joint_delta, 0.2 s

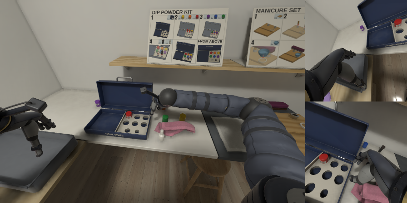R joints 85 58 -83 118 47 -78 102, 578 -228 108, 24 28 -93, 84 -54 6, 46, tips 15 16 125, 24 77 126, 6 78 125, -10 40 66, -21 40 59. L joints 85 54 -59 123 67 -98 61, 492 204 194, 0 0 -100, -100 0 0, 96, tips 15 12 123, 21 -106 124, 4 -106 125, -13 -107 122, -28 -104 102. Torso joints 570. Base. Head -24 34. Camera 131 -36 500, 76 -33 -56, -40 -91 0

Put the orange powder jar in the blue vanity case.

R528540474481539569372501t500499500i500500500m500500500r500500500l500499501 L502499501499501498500500 T499 E500500
